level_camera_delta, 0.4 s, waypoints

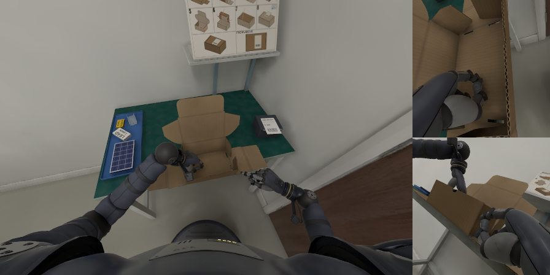R 198 614 235, -70 63 34, -52 -77 36, 0, tips 33 78 94, 29 110 121, 5 40 64, -10 38 59, -22 37 55. L -76 593 265, -18 98 -13, -72 -22 -66, 0, tips 32 -78 94, 29 -110 121, 6 -40 64, -10 -38 58, -22 -37 55. Base. Head 0 52. Camera 1369, 0 79 62, 100 0 0

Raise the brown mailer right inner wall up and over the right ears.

R508501503501501501500t500501501i500500500m500500500r500499501l500500500 L498509499497500504500t500500500i500499500m500500500r500500500l500500500 B500500500 E500499
